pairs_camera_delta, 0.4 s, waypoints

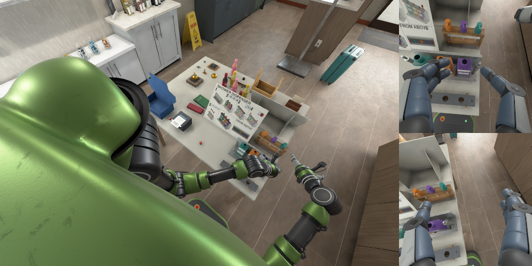R 521 165 717, 57 -10 81, 66 65 -38, 126, tips 0 -75 146, 12 74 147, -12 74 147. L 376 152 794, 44 -12 89, 78 55 -30, 55, tips 0 37 145, 12 -36 147, -12 -36 147. Base. Camera 1008, 0 -51 -86

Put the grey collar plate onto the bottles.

R: position x=-1 y=-1 z=+0 | L: position x=-1 y=+0 z=+0 rotation rx=-0.1 ry=+0.1 rz=+0.0 grip=-1 thumb thumb_x=+0 thumb_y=-1 thumb_z=-1 index index_x=+0 index_y=+0 index_z=+0 middle middle_x=+0 middle_y=+0 middle_z=+0 | base forward=-8 left=+52 turn_left=-2.2
